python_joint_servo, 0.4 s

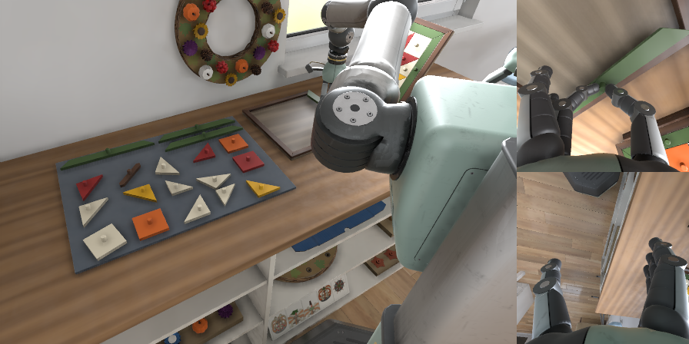R joints 144 31 -115 120 -73 42 113, 424 -140 247, -1 -1 -100, 47 88 -1, 126, tips 0 -75 145, 23 74 147, 0 74 147, -23 74 147. L joints 110 -13 134 61 65 34 42, 678 265 53, 0 -2 -100, 100 0 0, 7, tips 0 12 145, 23 -79 145, 0 -12 146, -23 -79 145. Torso joints 674. Base. Camera -397 280 646, 73 16 -67, 24 -97 3
right.servo_j([2.512, 0.542, -2.010, 2.087, -1.267, 0.733, 1.968])
right.gripper.move(0.126)
right.move_thumb(0.000, -0.075, 0.145)
right.move_index(0.023, 0.074, 0.147)
right.move_middle(0.000, 0.074, 0.147)
right.move_ring(-0.023, 0.074, 0.147)
left.servo_j([1.915, -0.235, 2.333, 1.062, 1.128, 0.598, 0.738])
left.gripper.move(0.007)
left.move_thumb(0.000, 0.012, 0.145)
left.move_index(0.023, -0.079, 0.145)
left.move_middle(0.000, -0.012, 0.146)
left.move_ring(-0.023, -0.079, 0.145)
torso.move(0.674)
base.move(0.000, 0.000, 0.000)

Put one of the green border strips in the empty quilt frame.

right.servo_j([2.512, 0.542, -2.011, 2.087, -1.266, 0.732, 1.968])
left.servo_j([1.892, -0.232, 2.337, 1.046, 1.115, 0.589, 0.740])
left.gripper.move(0.000)
left.move_thumb(0.000, 0.008, 0.143)
left.move_index(0.023, -0.078, 0.145)
left.move_middle(0.000, -0.005, 0.144)
left.move_ring(-0.023, -0.078, 0.145)
